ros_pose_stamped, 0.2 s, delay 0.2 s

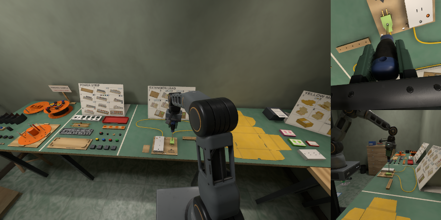R 497 85 202, -17 4 -98, 25 97 -1, 31. Base. Camera 24 162 745, 75 -4 -65, -6 -100 0
pose: {position: {x: 0.4968, y: 0.0848, z: 0.2023}, orientation: {x: -0.124, y: -0.988, z: -0.008, w: 0.089}}
gripper: {position: 0.0313}
base: {forward: 0.0000, left: 0.0000, turn_left: 0.000}

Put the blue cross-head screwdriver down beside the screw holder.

pose: {position: {x: 0.4914, y: 0.0786, z: 0.2090}, orientation: {x: -0.055, y: -0.996, z: -0.003, w: 0.077}}
gripper: {position: 0.0219}
